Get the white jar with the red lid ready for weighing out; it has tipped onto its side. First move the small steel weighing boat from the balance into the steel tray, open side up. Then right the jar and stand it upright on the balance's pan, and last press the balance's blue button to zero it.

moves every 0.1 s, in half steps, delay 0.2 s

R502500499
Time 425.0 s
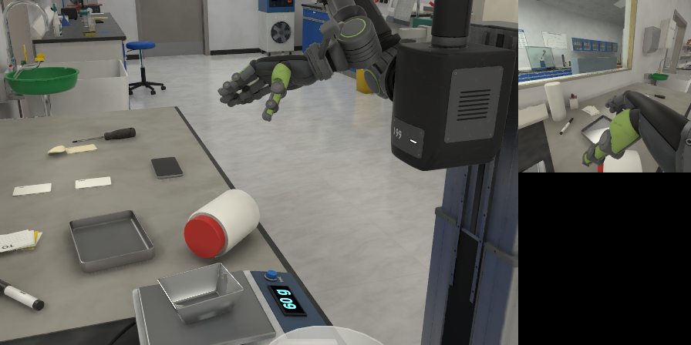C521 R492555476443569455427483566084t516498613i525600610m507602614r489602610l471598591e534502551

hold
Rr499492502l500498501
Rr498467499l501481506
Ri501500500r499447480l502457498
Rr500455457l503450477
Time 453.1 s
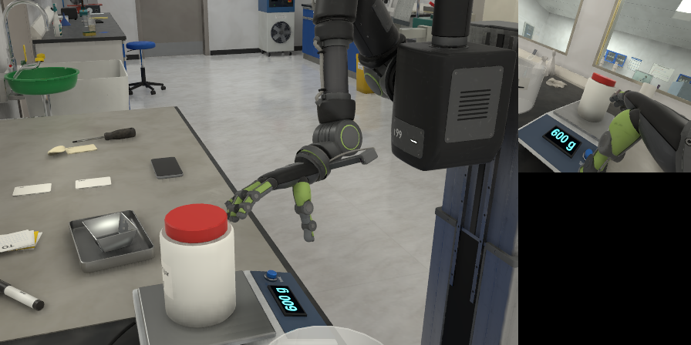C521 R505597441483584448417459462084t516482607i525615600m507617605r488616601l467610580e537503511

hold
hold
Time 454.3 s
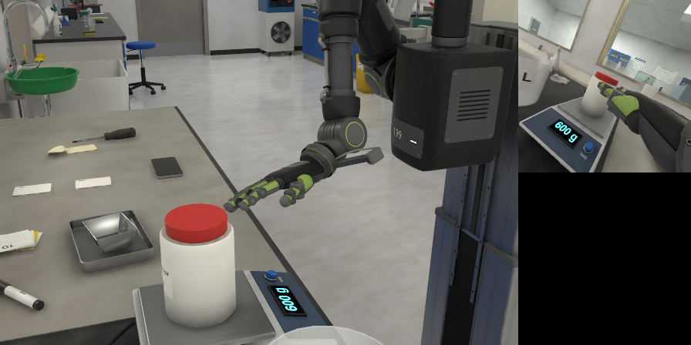C521 R506597442482585450418459461029t562590570i528631588m505640592r482631589l459613577e537503512

Rt486478512i493440523m500422503r503436511l505462515
Rt477468508i495436513m502425474r506422480l512437498
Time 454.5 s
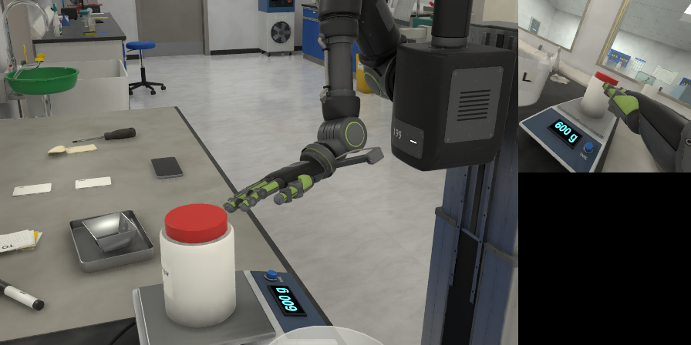C521 R506597442482585450418459461019t558589574i525620598m504626603r482625595l459611579e537503512

Rt471467499i499455502m502453461r506441462l512444476
Rt478474497i500479498m502484472r503475465l505467469
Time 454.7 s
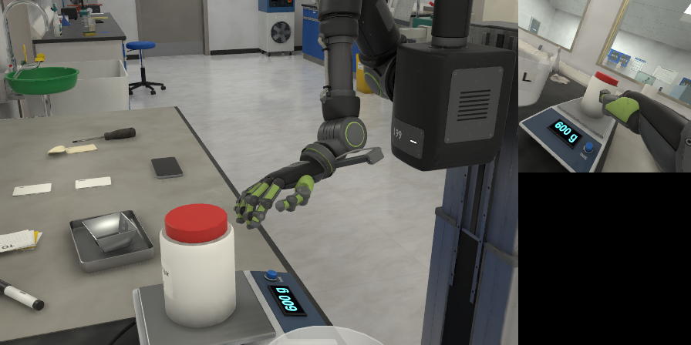C521 R506597442482585450418459461000t547573581i520578613m504566600r485570601l468577592e537503512

Rt487487496
Rt493494495m500499496r500499495
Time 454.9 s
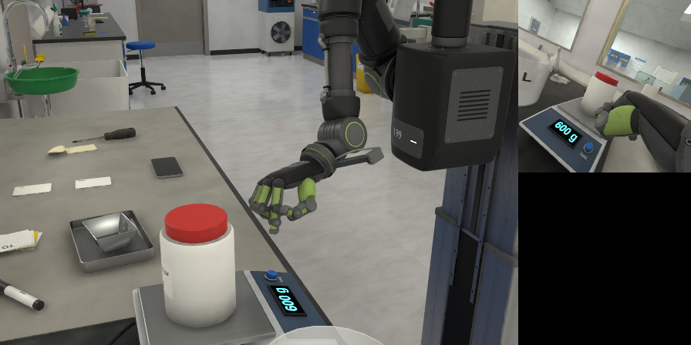C521 R506597442482585450418459461000t531553581i519560612m506551574r488546571l470545568e537503512

R500504500t498498497r500500496l501500496
R496520498500498500500t499499498i500498499l501500497
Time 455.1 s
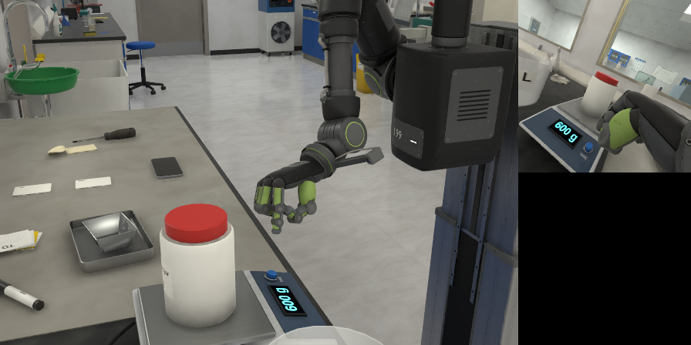C521 R506597442482585450418459461000t525548578i520558611m506550572r488546567l472544561e537503512

R493536498t499500499i500498499
R491546495t499500499i500497499
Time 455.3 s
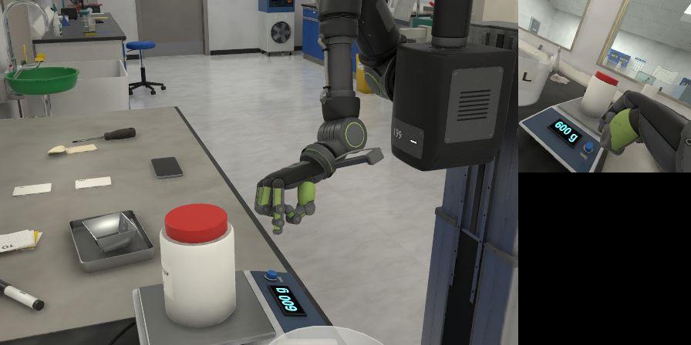C521 R506599442482585450418459460000t524547577i520557611m506550571r488546564l473544559e536504511

R491546495e461540480
R490544497i500499500e456544489
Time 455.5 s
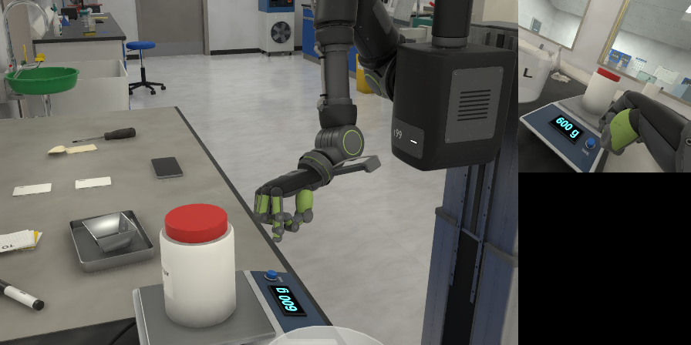C521 R505603441483585450418459460000t523546576i520554610m506550571r488546564l473544558e533507508

R492538499i500499500e464538493
R494532499
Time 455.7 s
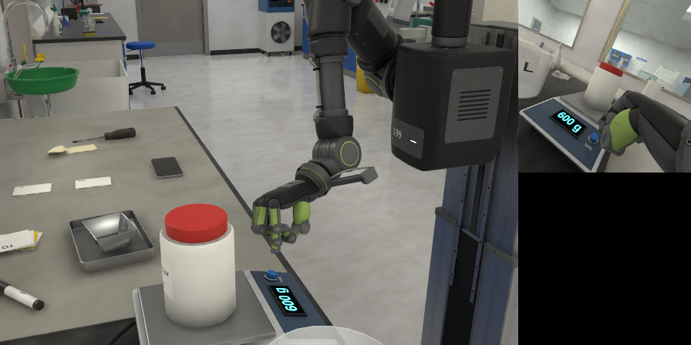C521 R504608441483585450418459460000t523546576i521554610m506550571r488546564l473544558e529511507

R496524498
R498518497e485518497
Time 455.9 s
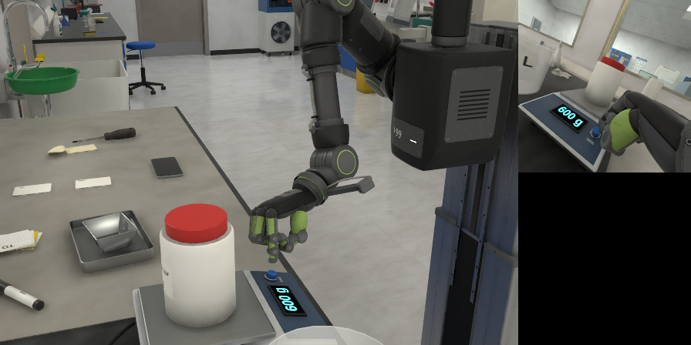C521 R503611441483585450418459460000t523546576i521554610m506550571r488546564l473544558e526515506

R499514498e482518504
R497510500e482516509
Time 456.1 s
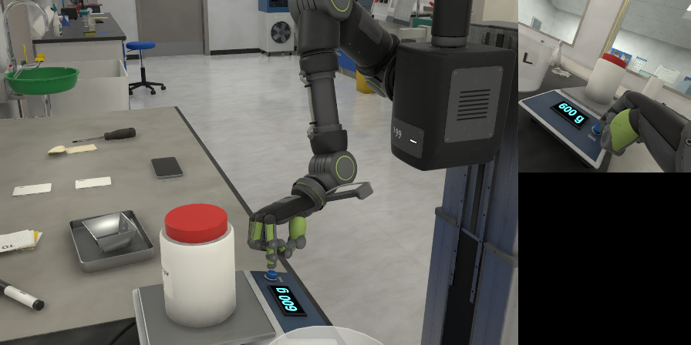C521 R502613440483585450418459460000t523546576i521553610m506550571r488546564l473544558e525517505

R497508500e485514510
Re489510506
